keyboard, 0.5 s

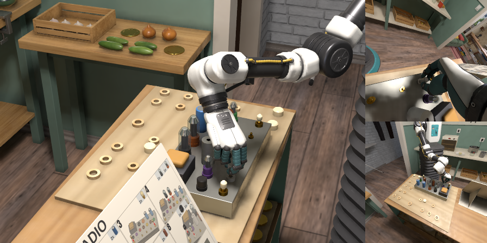R 112 781 1040, 0 100 0, 42 0 -91, 7, tips 14 36 123, 24 58 125, 6 58 125, -10 43 56, -22 42 51. Base. Camera 882, 0 53 85, 100 0 0

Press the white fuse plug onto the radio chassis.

> f8 x7 thumb 2 10 -5 index -1 -6 -3 middle 1 -5 -3
